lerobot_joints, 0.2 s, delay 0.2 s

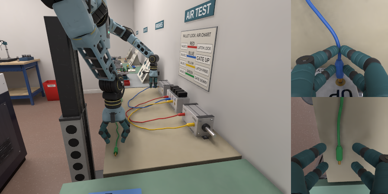R joints 43 101 -117 131 29 -36 65, 133 -377 57, 0 0 -100, 100 -7 0, 41, tips 19 -29 131, 19 28 131, -19 29 131, -19 -28 131. L joints 73 56 -113 87 81 -54 -58, 440 325 58, -3 0 -100, 6 100 0, 0, tips 19 7 132, 19 -9 132, -19 -13 131, -19 13 131. Torso joints 920. Base. Camera 155 -936 418, 16 93 -33, 98 -17 0
{"right_j1.pos": 43.5, "right_j2.pos": 100.5, "right_j3.pos": -117.3, "right_j4.pos": 130.8, "right_j5.pos": 28.8, "right_j6.pos": -36.5, "right_j7.pos": 64.8, "right_grip.pos": 36, "right_thumb_x.pos": 18.6, "right_thumb_y.pos": -28.5, "right_thumb_z.pos": 131.1, "right_index_x.pos": 18.6, "right_index_y.pos": 28.3, "right_index_z.pos": 130.9, "right_middle_x.pos": -18.6, "right_middle_y.pos": 28.6, "right_middle_z.pos": 130.9, "right_ring_x.pos": -18.6, "right_ring_y.pos": -28.0, "right_ring_z.pos": 130.7, "left_j1.pos": 72.6, "left_j2.pos": 55.5, "left_j3.pos": -112.5, "left_j4.pos": 87.0, "left_j5.pos": 81.1, "left_j6.pos": -54.4, "left_j7.pos": -57.5, "left_grip.pos": 0, "left_thumb_x.pos": 19.2, "left_thumb_y.pos": 7.5, "left_thumb_z.pos": 132.0, "left_index_x.pos": 18.6, "left_index_y.pos": -8.5, "left_index_z.pos": 132.0, "left_middle_x.pos": -18.6, "left_middle_y.pos": -12.5, "left_middle_z.pos": 130.7, "left_ring_x.pos": -18.6, "left_ring_y.pos": 12.8, "left_ring_z.pos": 130.7, "t1.pos": 920.0, "forward.pos": 0.0, "left.pos": 0.0, "turn_left.pos": 0.0}

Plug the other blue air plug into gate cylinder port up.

{"right_j1.pos": 43.5, "right_j2.pos": 100.4, "right_j3.pos": -117.1, "right_j4.pos": 130.7, "right_j5.pos": 29.3, "right_j6.pos": -36.6, "right_j7.pos": 64.6, "right_grip.pos": 37, "right_thumb_x.pos": 19.0, "right_thumb_y.pos": -29.2, "right_thumb_z.pos": 131.2, "right_index_x.pos": 18.6, "right_index_y.pos": 28.4, "right_index_z.pos": 130.9, "right_middle_x.pos": -18.6, "right_middle_y.pos": 28.3, "right_middle_z.pos": 130.9, "right_ring_x.pos": -18.6, "right_ring_y.pos": -28.7, "right_ring_z.pos": 130.6, "left_j1.pos": 72.3, "left_j2.pos": 53.5, "left_j3.pos": -111.6, "left_j4.pos": 83.5, "left_j5.pos": 82.9, "left_j6.pos": -54.9, "left_j7.pos": -59.6, "left_grip.pos": 0, "left_thumb_x.pos": 18.9, "left_thumb_y.pos": -14.6, "left_thumb_z.pos": 119.7, "left_index_x.pos": 18.6, "left_index_y.pos": 22.8, "left_index_z.pos": 112.5, "left_middle_x.pos": -18.6, "left_middle_y.pos": 15.5, "left_middle_z.pos": 115.2, "left_ring_x.pos": -18.6, "left_ring_y.pos": -15.6, "left_ring_z.pos": 115.2, "t1.pos": 920.0, "forward.pos": -0.1, "left.pos": 0.0, "turn_left.pos": 0.0}
